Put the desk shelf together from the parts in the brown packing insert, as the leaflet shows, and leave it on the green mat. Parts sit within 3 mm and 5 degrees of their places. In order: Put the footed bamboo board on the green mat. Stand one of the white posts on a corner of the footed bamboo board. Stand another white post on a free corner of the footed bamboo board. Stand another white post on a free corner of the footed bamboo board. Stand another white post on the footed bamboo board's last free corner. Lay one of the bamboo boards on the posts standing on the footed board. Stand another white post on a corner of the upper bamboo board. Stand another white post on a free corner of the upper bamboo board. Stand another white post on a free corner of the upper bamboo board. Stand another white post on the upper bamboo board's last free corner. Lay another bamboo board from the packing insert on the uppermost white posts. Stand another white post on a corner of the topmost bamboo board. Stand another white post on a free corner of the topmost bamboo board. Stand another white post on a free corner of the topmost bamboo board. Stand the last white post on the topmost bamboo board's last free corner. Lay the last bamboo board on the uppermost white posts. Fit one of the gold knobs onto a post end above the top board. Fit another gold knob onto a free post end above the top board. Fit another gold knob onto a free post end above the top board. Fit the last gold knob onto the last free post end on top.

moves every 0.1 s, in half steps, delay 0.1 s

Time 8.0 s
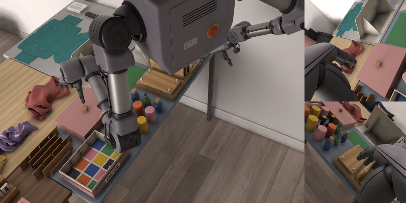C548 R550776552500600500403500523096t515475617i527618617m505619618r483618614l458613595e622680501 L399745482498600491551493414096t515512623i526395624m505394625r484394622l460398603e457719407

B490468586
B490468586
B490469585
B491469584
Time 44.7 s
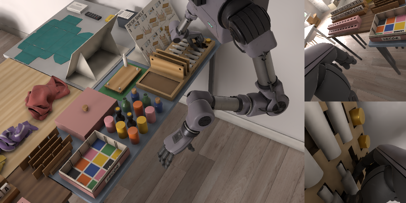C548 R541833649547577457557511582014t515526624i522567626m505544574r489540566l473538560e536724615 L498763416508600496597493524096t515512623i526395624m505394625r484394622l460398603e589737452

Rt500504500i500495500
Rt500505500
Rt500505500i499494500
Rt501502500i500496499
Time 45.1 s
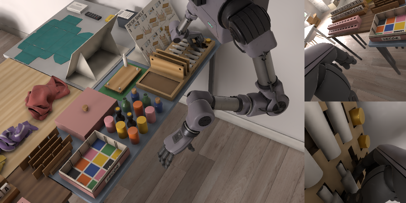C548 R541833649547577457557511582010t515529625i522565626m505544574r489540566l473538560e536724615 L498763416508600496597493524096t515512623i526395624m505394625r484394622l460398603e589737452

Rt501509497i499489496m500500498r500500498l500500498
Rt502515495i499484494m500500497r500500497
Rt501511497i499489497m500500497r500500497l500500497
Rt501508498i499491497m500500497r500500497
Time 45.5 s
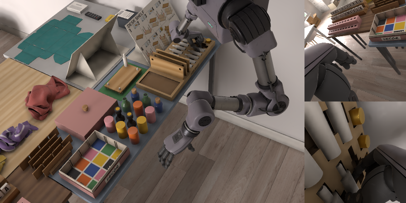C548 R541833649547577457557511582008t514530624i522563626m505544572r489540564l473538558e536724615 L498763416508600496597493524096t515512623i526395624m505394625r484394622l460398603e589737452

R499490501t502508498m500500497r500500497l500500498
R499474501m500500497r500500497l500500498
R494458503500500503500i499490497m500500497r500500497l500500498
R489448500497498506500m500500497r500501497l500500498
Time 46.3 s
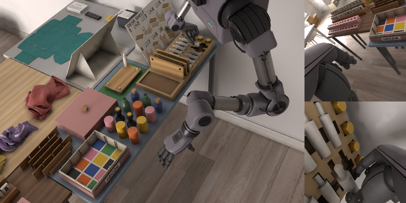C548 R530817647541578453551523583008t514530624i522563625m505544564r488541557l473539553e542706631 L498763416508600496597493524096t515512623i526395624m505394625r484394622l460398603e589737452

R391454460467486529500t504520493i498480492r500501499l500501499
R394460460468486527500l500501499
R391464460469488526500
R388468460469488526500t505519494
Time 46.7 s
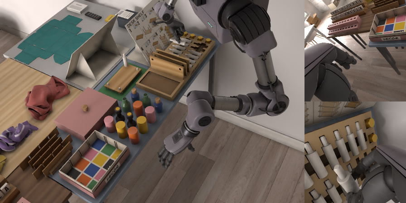C548 R510808639532574441537548580008t513531624i522563625m505545563r488542556l472540551e530690643 L498763416508600496597493524096t515512623i526395624m505394625r484394622l460398603e589737452

R387470458471488530500
R387470455469488534500
R395478456470490542500
R398488453472494551500
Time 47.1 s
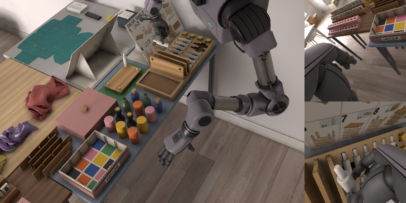C548 R483800628521564426513573567008t513531624i522563625m505545563r488543556l472540551e515681647 L498763416508600496597493524096t515512623i526395624m505394625r484394622l460398603e589737452

R409494453473500559500
R418498456475502561500
R429502460481504562500
R438506460487508562500
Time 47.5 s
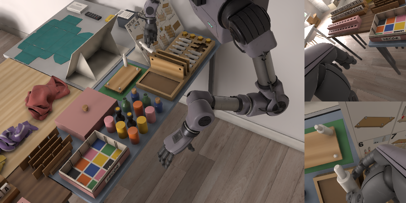C548 R463799618497553415478582553008t513531624i522563625m505545563r488543556l472540551e514682647 L498763416508600496597493524096t515512623i526395624m505394625r484394622l460398603e589737452

R454508472493508551500
R474506484499506531500
R485504492502506517500
R490504493501506513500t506515495i499484494r500501500
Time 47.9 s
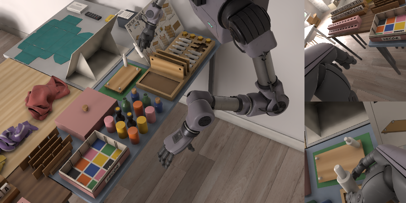C548 R453800613478546414456574551008t513531624i522563625m505545563r488543556l472540551e521691643 L498763416508600496597493524096t515512623i526395624m505394625r484394622l460398603e589737452

R487506493501504513500t505509498i499490497
R487504493501504513500t504508498i499491497
R489504491501506513500
R492508494501504513500
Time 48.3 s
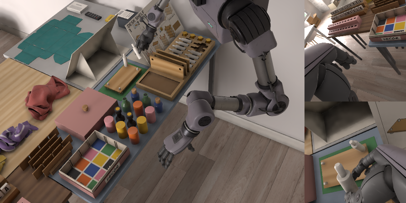C548 R451801611470544415451569553009t516530624i522563625m505545563r488543556l472540551e524695641 L498763416508600496597493524096t515512623i526395624m505394625r484394622l460398603e589737452

R492508494501504513500e492512494 Le500498500
R485504490504506516500e483508497 Le501500501
R458510479512514530500t502510498i499490497e508544471
R436520464520522542500t502509498i499491497
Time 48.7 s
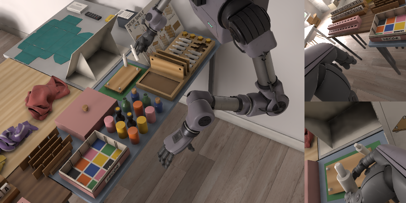C548 R446802609461543419446561558009t516530624i522563625m505545563r488543556l472540551e525699639 L498763416508600496597493524096t515512623i526395624m505394625r484394622l460398603e589737452

R429522454527526538500t502510497i499490497
R426518454530528529500t502512496i499488496
R415516451533532521500t501510497i499490497
R407518439538536511500t502512497i499488496
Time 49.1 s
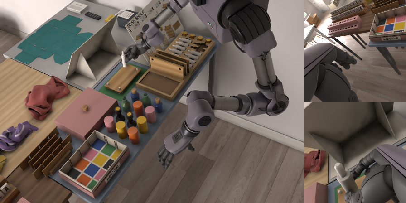C548 R429806601435545438447532578009t516530624i522563625m505545563r488543556l472540551e528716626 L498763416508600495597493524096t515512623i526395624m505394625r484394622l460398603e589737452

R402520436538534500500t503514496i499486495
R401522439536530488500t503516495i499484494
R422532452527524485500t503518494i498482493
R454544466516514491500t503520493i498480492
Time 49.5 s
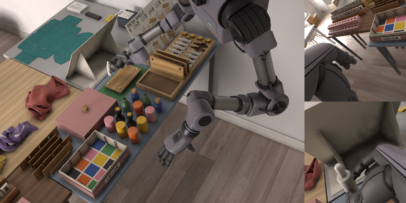C548 R408812589425559469468510594009t515530624i522563625m505545563r488543556l472540551e517733603 L498763416508600495597493524096t515512623i526395624m505394625r484394622l460398603e589737452

R484548483509506495500
R496542493
R500526500t505519494
R501512501t505516495i499483494
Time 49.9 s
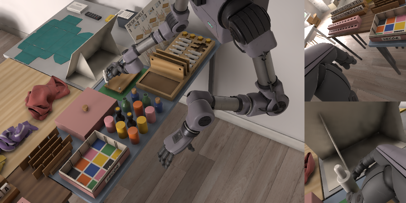C548 R404821586426563475473506596008t514531623i522563625m505545563r488543556l472540551e507738589 L498763416508600495597493524096t515512623i526395624m505394625r484394622l460398603e589737452

Rt504510498i499489497
Rt504508498i499491497
Ri499491497
R501500501497500500500
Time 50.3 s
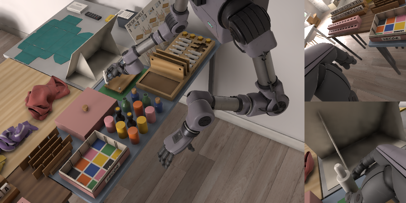C548 R404822586427563475473506596009t515530624i522563625m505545563r488543556l472540551e506738588 L498763416508600496597493524096t515512623i526395624m505394625r484394622l460398603e589737452

R500502503494500500500t502509498
R500504503494500500500
R500504500494500500500
R500504500496500501500
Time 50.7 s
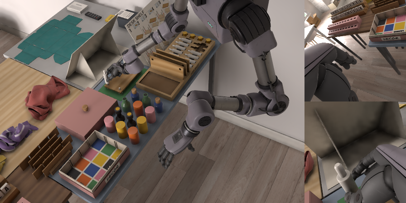C548 R404823586427562473473509596010t516529624i522563625m505545563r488543556l472540551e506738589 L498763416508600496597493524096t515512623i526395624m505394625r484394622l460398603e589737452

R500508500
R500510500
R501512499
R500512500
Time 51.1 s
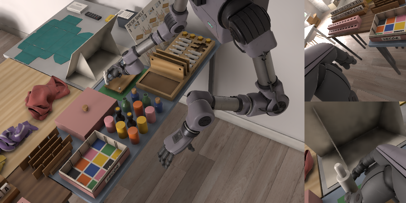C548 R404824586426561472473510596010t516529624i522563625m505545563r488543556l472540551e505738588 L498763416508600496597493524096t515512623i526395624m505394625r484394622l460398603e589737452

R500512500
R499510499
R500510497
R501510499
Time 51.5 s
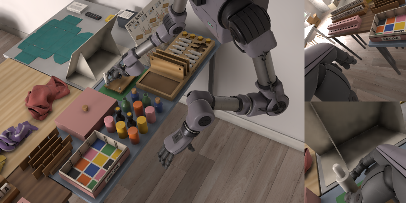C548 R404827586426561472473510596010t516529624i522563625m505545563r488543556l472540551e503738586 L498763416508600496597493524096t515512623i526395624m505394625r484394622l460398603e589737452

hold
R500500500t501511497i499490497
Rt501513496i499489496
hold
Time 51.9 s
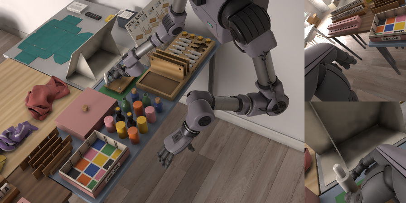C548 R404828586426561472473510596009t515530624i522563625m505545563r488543556l472540551e503738585 L498763416508600496597493524096t515512623i526395624m505394625r484394622l460398603e589737452

hold
hold
hold
Rt501510498i499491498
Rt501504499i500496499
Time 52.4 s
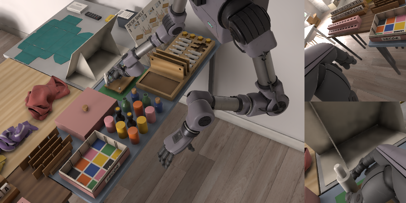C548 R404828586426561472473510596009t515530624i522563625m505545563r488543556l472540551e503738585 L498763416508600496597493524096t515512623i526395624m505394625r484394622l460398603e589737452

Rt500499500i500500499
Ri500501500
Rt500499500
Ri500501500
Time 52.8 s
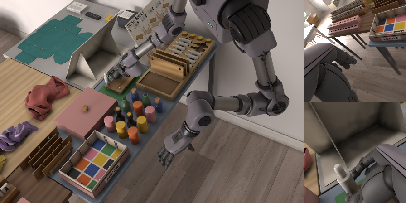C548 R404828586426562472473510596012t515528624i522565625m505545563r488543556l472540551e502738585 L498763416508600496597493524096t515512623i526395624m505394625r484394622l460398603e589737452

Rt500498500i500502500
Rt500494500i500506500m500499503r500499502l500499502
Rm500500506r500499505l500499504
Rm500500506r500499505l500499504
R501498501m500500506r500499505l500499505
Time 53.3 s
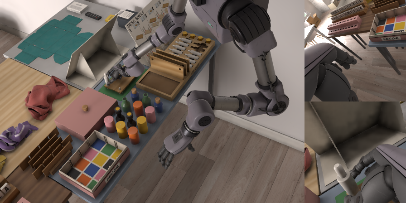C548 R404828586426562472473510596019t514523624i523570625m505544566r488542558l473539553e502738585 L498763416508600496597493524096t515512623i526395624m505394625r484394622l460398603e589737452

R511492506m500499505r500499504l500499504
R524484511m500499504r500498504l500499503
R535478514497500500500l500499502
R542474515494498503500r500499502
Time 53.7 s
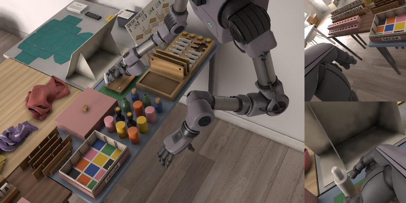C548 R407826587426562473473510596020t514522624i523571625m505543573r489541564l473538558e506738588 L498763416508600496597493524096t515512623i526395624m505394625r484394622l460398603e589737452

R554468526488488508500
R566462532480478514500
R570460536468466513500
R564462530462460509500
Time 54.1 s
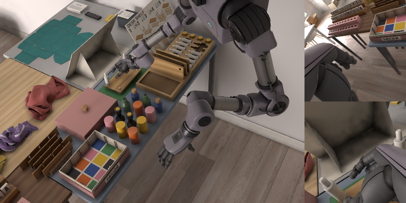C548 R418819592426555461465517592020t514522624i523571625m505543574r489540566l473537559e521734602 L498763416508600496597493523096t515512623i526395624m505394625r484394622l460398603e589737452

R547472521467468500500
R529484511479480495500
R514490503487488495500
R514492506492490494500
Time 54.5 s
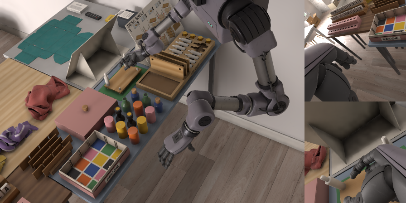C548 R429812595437542435445535576020t514522624i523571625m505543574r489540566l473537559e528725616 L498763416508600496597493524096t515512623i526395624m505394625r484394622l460398603e589737452

R515492508492490494500
R513490507490490495500
R515492508490490495500
R514492506490490495500e521500496
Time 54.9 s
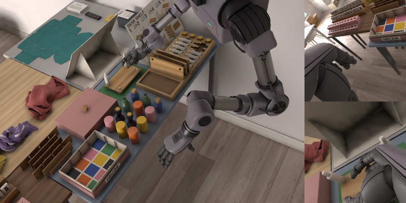C548 R433810596443539427441543569020t514522624i523571625m505543574r489540566l473537559e528721621 L498763416508600496597493524096t515512623i526395624m505394625r484394622l460398603e589737452

R525484512486484483500
R545472518481476465500
R549464526483474458500
R545466516487478457500
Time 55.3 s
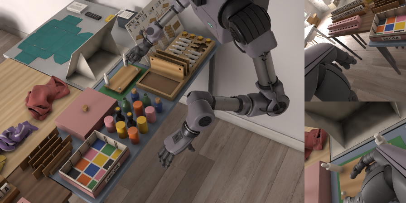C548 R440807599459538417441558556020t514522624i523571625m505543574r489540566l473537559e530714628 L498763416508600496597493524096t515512623i526395624m505394625r484394622l460398603e589737452

R541470508493482457500
R546478514500486453500
R559486524506488445500
R570490533513490441500
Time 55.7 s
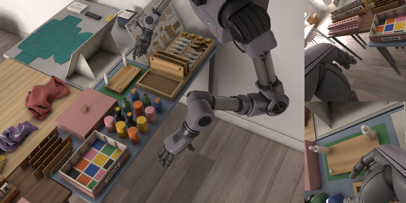C548 R451800602484542411457578545020t514522624i523571625m505543574r489540566l473537559e524699639 L498763416508600496597493524096t515512623i526395624m505394625r484394622l460398603e589737452

R577490541522492441500
R579490543527496444500
R583490545531498446500
R591494547536502447500
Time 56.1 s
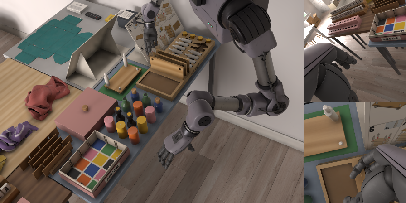C548 R468799610510556418491583555020t514522624i523571625m505543574r489540566l473537559e516685646 L498763416508600496597493524096t515512623i526395624m505394625r484394622l460398603e589737452

R596502550537506452500
R603512551534510457500
R605520550531514466500
R605526547531516471500
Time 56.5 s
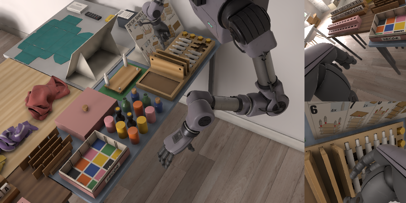C548 R487799620528567432518566573020t514522624i523571625m505543574r489540566l473537559e518682647 L498763416508600496597493524096t515512623i526395624m505394625r484394622l460398603e589737452

R607532547529516473500
R603536546528516474500
R602542544531518474500
R595548540529518475500
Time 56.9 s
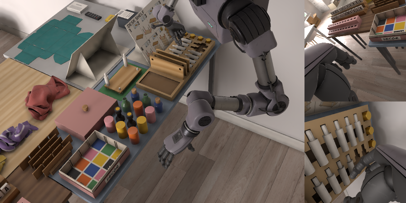C548 R514806633538575445542539582020t514522624i523571625m505543574r489540566l473537559e533692642 L498763416508600496597493524096t515512623i526395624m505394625r484394622l460398603e589737452

R590556534528516474500
R569560523522512479500
R541562508512506489500
R520552501506502495500
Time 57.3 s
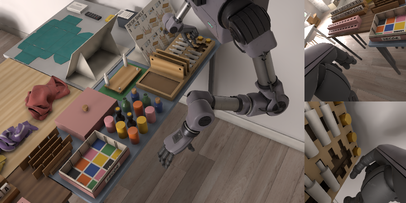C548 R533818641545577455557514581020t514522624i523571625m505543574r489540566l473537559e543709629 L498763416508600495597493524096t515512623i526395624m505394625r484394622l460398603e589737452

R507542496
R500526497
hold
hold
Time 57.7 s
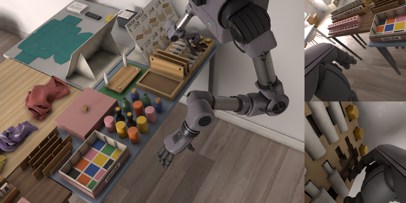C548 R535827641547577456558511581020t514522624i523571625m505543574r489540566l473537559e541719620 L498763416508600495597493524096t515512623i526395624m505394625r484394622l460398603e589737452

hold
hold
R500504500t501503500i500497500
R500508500
R499510499t500499500i500501500
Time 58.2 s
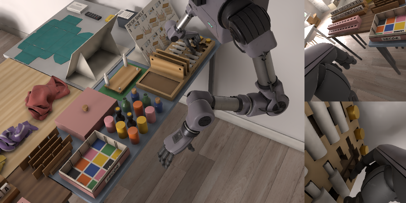C548 R535827641547577457558510581019t515523624i523570625m505543574r489540566l473537559e541719620 L498763416508600496597493524096t515512623i526395624m505394625r484394622l460398603e589737452

R500512500t500501500i500499500
R500510500t500505499i499494499
R500510500t500499500i500501500
R499510501t500501500i500500501
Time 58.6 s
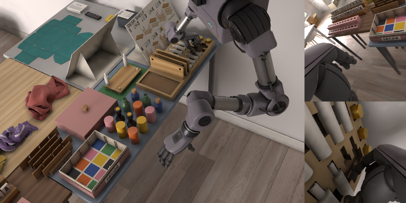C548 R535829641547577456558511581015t515525624i522567625m505543574r489540566l473537559e540721618 L498763416508600496597493524096t515512623i526395624m505394625r484394622l460398603e589737452

R500510500t501505499i500495499r500500499
R500510500t500499501i500500501r500501500
R500510500t500499501i500501500r500500501
R500510500r500500501
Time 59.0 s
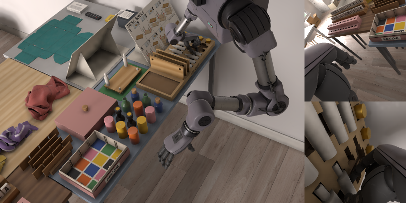C548 R535832641547577456558511581011t515528624i522565625m505543574r489540566l473537559e538723616 L498763416508600496597493524096t515512623i526395624m505394625r484394622l460398603e589737452

R500510500
R500506500
R500502500
hold
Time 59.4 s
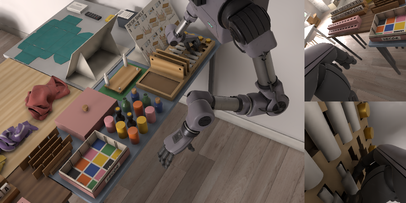C548 R535833641547577456558511581014t515526625i522567626m505543574r489540566l473537559e537725614 L498763416508600496597493524096t515512623i526395624m505394625r484394622l460398603e589737452

hold
Rt500503500i500498500
Rt500506500i500495500
hold
Rt500505500i500494500
Rt500506498i499494498r500500499
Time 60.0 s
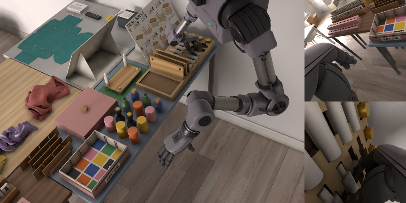C548 R535833641547577457558511581010t515529625i522565626m505543574r489540566l473537559e537725614 L498763416508600496597493524096t515512623i526395624m505394625r484394622l460398603e589737452

Rt501513496i499486495m500500497r500500497l500501498
Rt502521492i498479491l500500497
Rt503521492m500500497r500500497
Rt504521493m500500497r500500497l500500498
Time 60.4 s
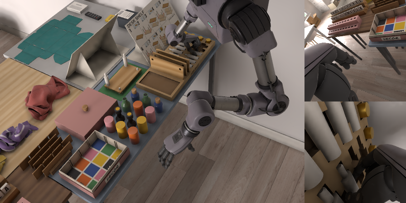C548 R535834641547577456558511581007t514531624i522563625m505543571r489540564l473538558e537725614 L498763416508600496597493524096t515512623i526395624m505394625r484394622l460398603e589737452

Ri498479492m500500497r500500497l500500498
R499496501m500500497r500500497l500500498
R499480501m500500497r500500497l500500498
R497464503499498501500
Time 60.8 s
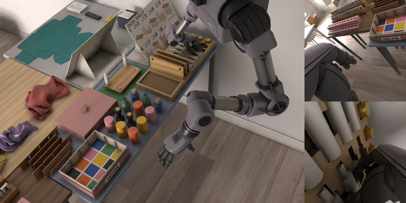C548 R535833641547577456558511581007t514531624i522563625m505543568r489540560l473537555e537725614 L498763416508600496597493524096t515512623i526395624m505394625r484394622l460398603e589737452

R491454505498500507500t504518494i498482493m500500497r500501497l500501498
R476452506495502515500t505521493i499480492
R447456514488502531500i498479492m500501498l500501498
R420462517480504546500r500501499
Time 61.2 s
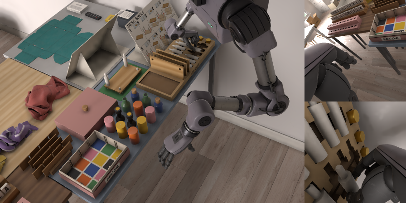C548 R532824642542579456557515581007t513531624i522563625m505543564r488541557l473538553e543714624 L498763416508600496597493524096t515512623i526395624m505394625r484394622l460398603e589737452

R403472517477506554500m500501499r500502499l500501499
R392480514477508560500
R392484511478508564500
R395486511481506564500
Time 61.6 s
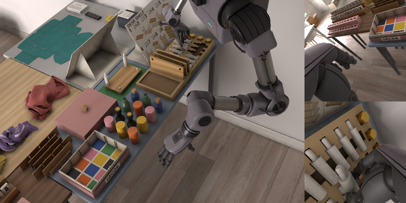C548 R511818645509582443548547574008t514531624i522563625m505545563r488543556l472539551e537696639 L498763416508600496597493524096t515512623i526395624m505394625r484394622l460398603e589737452

R399486507484506565500
R404484503488506563500
R428482502496504551500
R448484500499504540500
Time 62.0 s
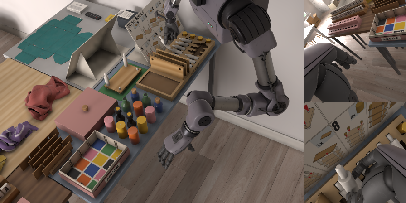C548 R490815645474571435525570566008t514531624i522563625m505545563r488543556l472539551e533690642 L498763416508600496597493524096t515512623i526395624m505394625r484394622l460398603e589737452

R456484497499504534500
R453482494502504537500t505516495i498484494m500501499l500501499e492498500
R444472478504506548500t505509498i499490497e511506495
R435462460507508557500t505511497
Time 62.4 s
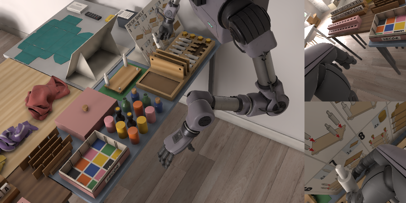C548 R478811645453559435505576565008t514531624i522563625m505545563r488543556l472539551e532690643 L498763416508600496597493524096t515512623i526395624m505394625r484394622l460398603e589737452

R441464449510510554500t503511497
R445466447514512547500t502514496i499487496
R442468439518516543500t502517494i499484494
R432472427524526543500t502519494i498482493
